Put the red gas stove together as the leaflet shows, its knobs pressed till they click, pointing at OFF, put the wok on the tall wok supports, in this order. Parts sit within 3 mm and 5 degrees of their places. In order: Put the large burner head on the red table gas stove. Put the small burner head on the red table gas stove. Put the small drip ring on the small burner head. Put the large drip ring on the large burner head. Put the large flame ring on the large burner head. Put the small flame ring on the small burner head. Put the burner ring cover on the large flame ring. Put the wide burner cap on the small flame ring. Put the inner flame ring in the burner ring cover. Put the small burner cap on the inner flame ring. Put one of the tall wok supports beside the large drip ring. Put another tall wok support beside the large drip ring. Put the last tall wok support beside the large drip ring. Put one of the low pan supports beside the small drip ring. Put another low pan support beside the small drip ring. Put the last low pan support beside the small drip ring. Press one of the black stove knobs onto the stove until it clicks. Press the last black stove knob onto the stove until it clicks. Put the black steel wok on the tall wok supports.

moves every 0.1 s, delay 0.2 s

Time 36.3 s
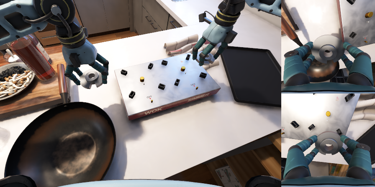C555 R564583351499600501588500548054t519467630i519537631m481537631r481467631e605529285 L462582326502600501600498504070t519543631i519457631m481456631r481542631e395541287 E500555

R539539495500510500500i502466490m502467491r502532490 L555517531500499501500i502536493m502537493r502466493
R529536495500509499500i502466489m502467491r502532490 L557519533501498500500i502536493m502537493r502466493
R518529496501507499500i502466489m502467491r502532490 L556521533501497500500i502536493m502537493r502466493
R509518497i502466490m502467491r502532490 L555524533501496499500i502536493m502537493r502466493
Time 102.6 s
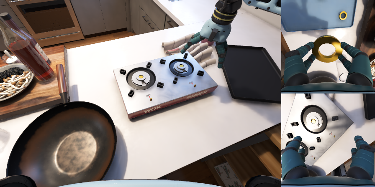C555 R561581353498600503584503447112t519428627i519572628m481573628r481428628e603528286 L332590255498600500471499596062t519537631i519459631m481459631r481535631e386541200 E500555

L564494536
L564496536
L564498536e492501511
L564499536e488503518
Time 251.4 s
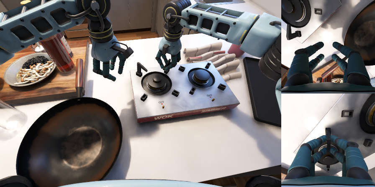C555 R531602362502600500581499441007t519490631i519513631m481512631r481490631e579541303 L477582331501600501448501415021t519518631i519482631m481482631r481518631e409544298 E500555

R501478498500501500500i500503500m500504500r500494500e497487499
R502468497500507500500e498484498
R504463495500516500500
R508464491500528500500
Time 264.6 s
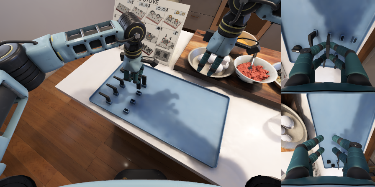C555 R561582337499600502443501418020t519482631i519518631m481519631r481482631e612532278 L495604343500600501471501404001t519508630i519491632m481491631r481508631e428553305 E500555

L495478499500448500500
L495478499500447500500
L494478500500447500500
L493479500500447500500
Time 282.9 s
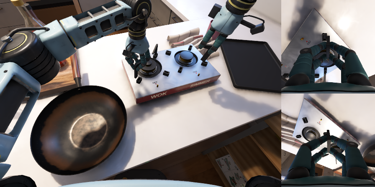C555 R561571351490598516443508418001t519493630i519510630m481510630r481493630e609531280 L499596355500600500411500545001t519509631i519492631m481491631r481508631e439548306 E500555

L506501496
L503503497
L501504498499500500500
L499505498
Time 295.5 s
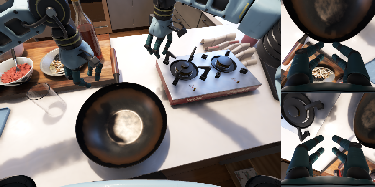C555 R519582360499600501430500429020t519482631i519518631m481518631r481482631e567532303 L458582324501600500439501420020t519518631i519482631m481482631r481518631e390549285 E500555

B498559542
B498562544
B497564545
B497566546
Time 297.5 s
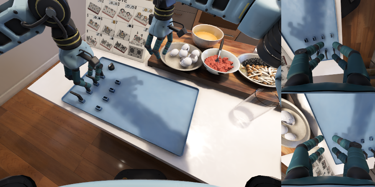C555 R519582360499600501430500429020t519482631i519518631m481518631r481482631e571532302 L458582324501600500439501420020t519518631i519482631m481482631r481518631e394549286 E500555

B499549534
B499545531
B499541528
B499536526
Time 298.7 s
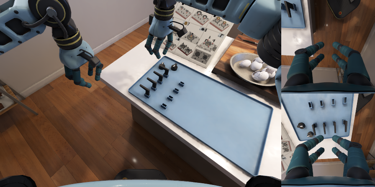C555 R519582360499600501430500429020t519482631i519518631m481518631r481482631e572532302 L458582324501600500439501420020t519518631i519482631m481482631r481518631e395549287 E500555

hold
hold
hold
R498507494
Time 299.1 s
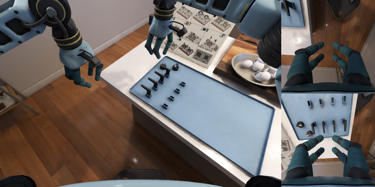C555 R519582360499600501430500429020t519482631i519518631m481518631r481482631e571532302 L458582324501600500439501420020t519518631i519482631m481482631r481518631e394549287 E500555

R498517489499500499500
R497530483499498499500
R496540480499497499500
R496545480500495500500
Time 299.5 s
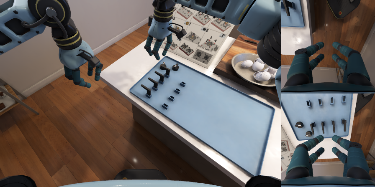C555 R518584359499600501430500429020t519482631i519518631m481518631r481482631e572532303 L458582324501600500439501420020t519518631i519482631m481482631r481518631e394549287 E500555

R496546482500494500500
R497540487500495500500
R498532491500496500500
R499520495
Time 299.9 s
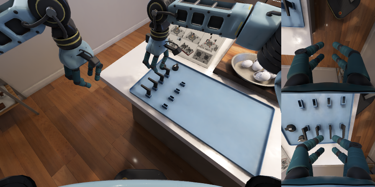C555 R517597353500600500433500426020t519482631i519518631m481518631r481482631e575537303 L458582324501600500439501420020t519518631i519482631m481482631r481518631e394549287 E500555

hold
hold
R501500499
hold
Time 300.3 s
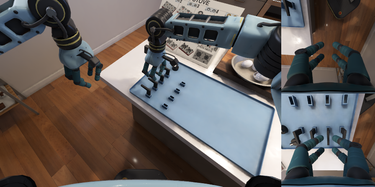C555 R516606351501600500436500423020t519482631i519518631m481518631r481482631e575540303 L458582324501600500439501420020t519518631i519482631m481482631r481518631e394549287 E500555

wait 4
R501504499
R500509499500499501500
R500515499
R500518499
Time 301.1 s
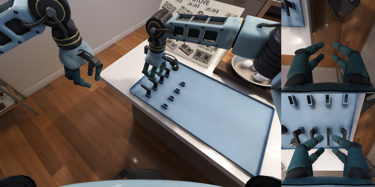C555 R516607351500600500436500423020t519482631i519518631m481518631r481482631e575541304 L458582324501600500439501420020t519518631i519482631m481482631r481518631e394549287 E500555

R500520498
R500519498500499500500
R501516498
R501512499
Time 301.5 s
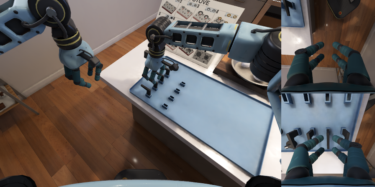C555 R516612351500600500437500423020t519482631i519518631m481518631r481482631e575543304 L458582324501600500439501420020t519518631i519482631m481482631r481518631e394549287 E500555

hold
hold
hold
hold
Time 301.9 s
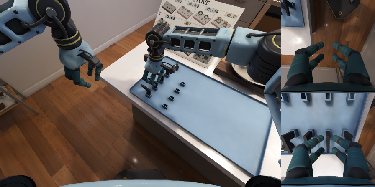C555 R516616351500600500437500422020t519482631i519518631m481518631r481482631e575545304 L458582324501600500439501420020t519518631i519482631m481482631r481518631e394549287 E500555

Rt500506500i500496501m500494500r500504501
hold
Rt500506499i500495500r500504500
Rt500506500i500494500m500494500r500506500
Rt500506500i500494500m500494500r500506500
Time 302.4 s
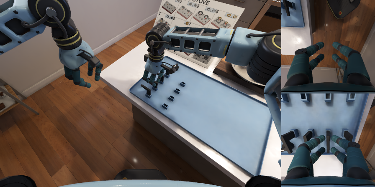C555 R516616351500600500437500422012t519487631i519515632m481514631r481485631e575545304 L458582324501600500439501420020t519518631i519482631m481482631r481518631e394549287 E500555

Ri500494500m500494500
Rt500502499i500498499m500498499r500502499
Rt500513493i500480489m500480489r500520490
Rt500525484i500464474m500465474r500536475
Rt500531477i500456461m500457461r500544462
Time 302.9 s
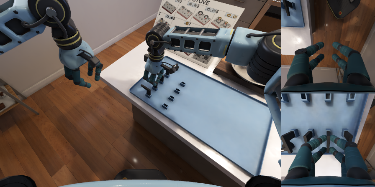C555 R516616351500600500437500422005t519490632i519511632m481510632r481488632e575545304 L458582324501600500439501420020t519518631i519482631m481482631r481518631e394549287 E500555

Rt500530479i500457463m500458463
Rr500542464
hold
hold
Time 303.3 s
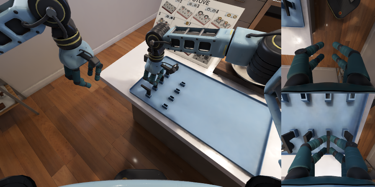C555 R516616351500600500437500422001t519493630i519510631m481508631r481491631e575545304 L458582324501600500439501420020t519518631i519482631m481482631r481518631e394549287 E500555

R500489499
R500478498500499500500
R501465498500492500500
R503458496500483500500
R508456492500470500500
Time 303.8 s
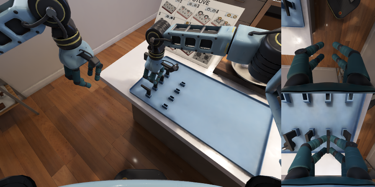C555 R516613351500600500438500422001t519493630i519510631m481508631r481491631e575544304 L458582324501600500439501420020t519518631i519482631m481482631r481518631e394549286 E500555

R513457488500460500500 L502500499
R520462483500453500500 L510502502500500501500
R525467479500450500500 L520505505
R530473475500448500500 L533509509499500501500
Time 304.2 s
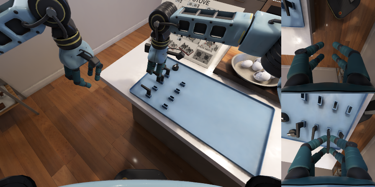C555 R519598349500600500472500404001t519493630i519510631m481508631r481491631e580538302 L458582324501600500439501420020t519518631i519482631m481482631r481518631e394549287 E500555

R532478473499448500500e534492483 L543512513e533494526
R534483471499448499500 L552515516e540492528
R536486469499449499500 L557518518
R539488465500454499500 L560520519501501500500
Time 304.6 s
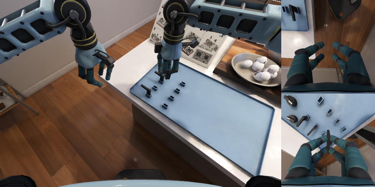C555 R527591342499600501521501402001t519493630i519510631m481508631r481491631e589535298 L468585328500600499439499420020t519518631i519482631m481482631r481518631e400549292 E500555

R544489461499459500500 L561522519502502500500
R549491457499461500500 L561524519
R551493455499460500500 L559526518502503499500
R549496457499458499500 L553528516
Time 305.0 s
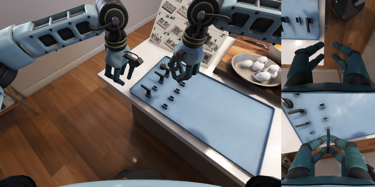C555 R539587331500600501565501424001t519493630i519510631m481508631r481491631e601535290 L486592334499600499439498421020t519518631i519482631m481482631r481518631e416548301 E500555

R545499460499460499500 L545529513501503499500
R535503468499467499500t499528481i500457462 L532527510
R525506476499477499500 L520523506
R513506485499487499500 L510516503
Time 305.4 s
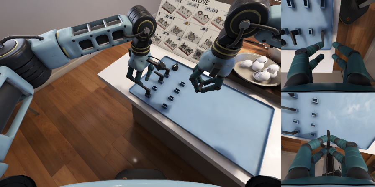C555 R556586317499600501593501463001t519493630i519510631m481508631r481491631e617540273 L504602340499600499436499423020t519518631i519482631m481482631r481518631e435552306 E500555

R505504492
hold
L499501499
hold
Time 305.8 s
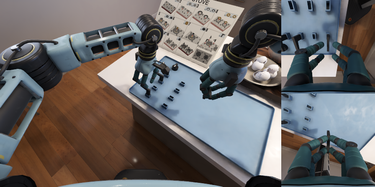C555 R559588314500600500597500474001t519493630i519510631m481508631r481491631e620541269 L507606341500600499436499423020t519518631i519482631m481482631r481518631e438553306 E500555

hold
hold
R499499499
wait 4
R498499499 L498499499
R497499499 L497499499
hold
hold
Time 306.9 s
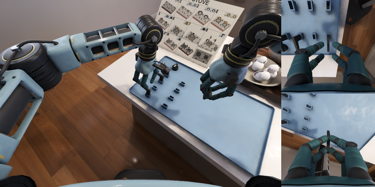C555 R559588314500600500597500474001t519493630i519510631m481508631r481491631e620541268 L507606341500600500436500423020t519518631i519482631m481482631r481518631e438554306 E500555

hold
hold
L499504498
L500509498501499500500
L500515498
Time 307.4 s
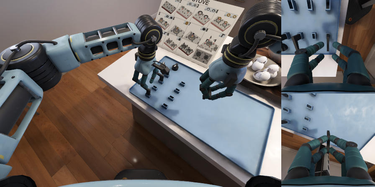C555 R559588314500600500597500474001t519493630i519510631m481508631r481491631e620541269 L506606341500600500436500423020t519518631i519482631m481482631r481518631e438554306 E500555

L500519498
L499520499
L499519499
L499516499
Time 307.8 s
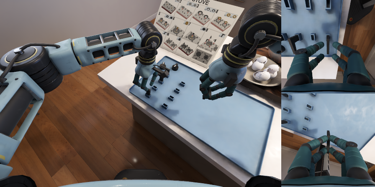C555 R559588314500600500597500474001t519493630i519510631m481508631r481491631e620541269 L507612341500600500437500423020t519518631i519482631m481482631r481518631e438556306 E500555

L499512498
hold
hold
hold
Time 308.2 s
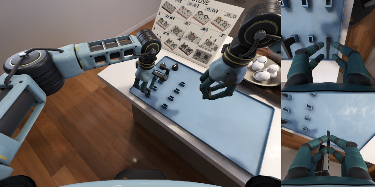C555 R559588314500600500597500474001t519493630i519510631m481508631r481491631e620541269 L507616341500600500437500423020t519518631i519482631m481482631r481518631e438558306 E500555

L498500499
hold
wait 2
Lt500494500i500505500m500505500r500494500
hold
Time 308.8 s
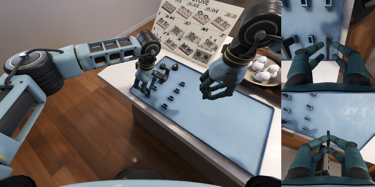C555 R559588314500600500597500474001t519493630i519510631m481508631r481491631e620541269 L506616341500600500437500423020t519518631i519482631m481482631r481518631e438558306 E500555

Lt500494500i500505500m500505500
Lt500494500i500505500m500505500r500494500
Lt500494500i500505500m500505500r500494500
Lt500494500i500505500m500505500r500494500
